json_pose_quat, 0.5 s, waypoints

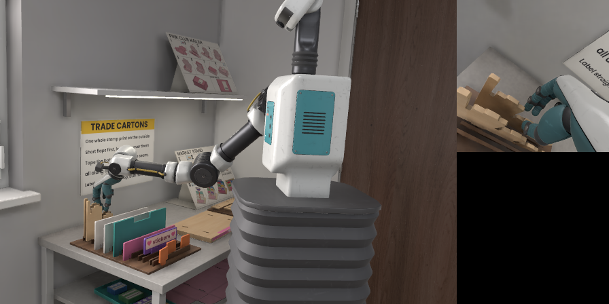R 570 -490 114, -5 5 -100, 77 -63 -7, 14, tips 15 32 124, 24 61 126, 6 62 126, -10 40 66, -22 39 59. Base. Camera 299 1058 575, -12 -98 -15, -99 11 6
{"arm": {"position": [0.570, -0.490, 0.114], "rotation": [0.033, -0.903, -0.429, 0.013], "gripper": 0.014, "thumb": [0.015, 0.032, 0.124], "index": [0.024, 0.061, 0.126], "middle": [0.006, 0.062, 0.126], "ring": [-0.010, 0.040, 0.066], "little": [-0.022, 0.039, 0.059]}, "base": [0.000, 0.000, 0.000]}

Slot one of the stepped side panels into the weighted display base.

{"arm": {"position": [0.572, -0.492, 0.095], "rotation": [0.046, -0.902, -0.429, 0.021], "thumb": [0.015, 0.033, 0.125]}}
